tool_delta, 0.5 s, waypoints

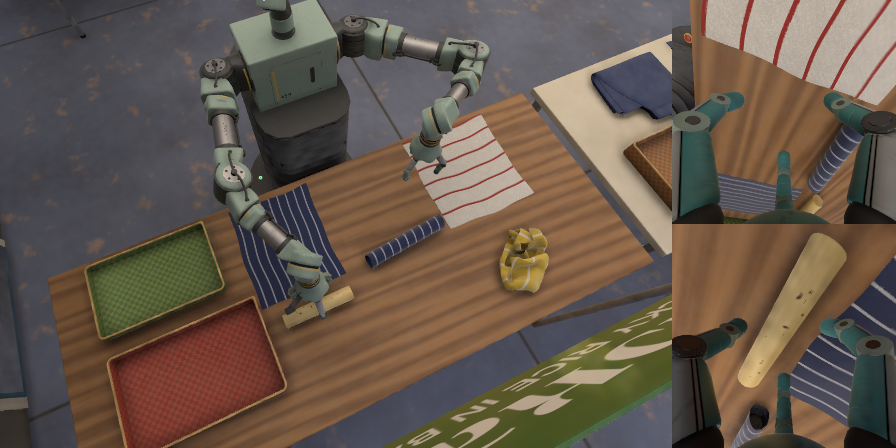R -54 1145 219, 7 98 -18, -40 19 89, 91, tips 0 -54 146, 46 27 147, -47 27 147. L 272 1084 635, 0 100 0, 96 0 -28, 99, tips 0 58 147, 50 -29 147, -50 -29 147. Base. Camera 1203, 0 93 37, 100 -1 0

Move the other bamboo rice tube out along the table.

R500500535500500500501t500500500i500500500m500500500 L500500500500500500499t500500500i500500500m500500500 B500500500
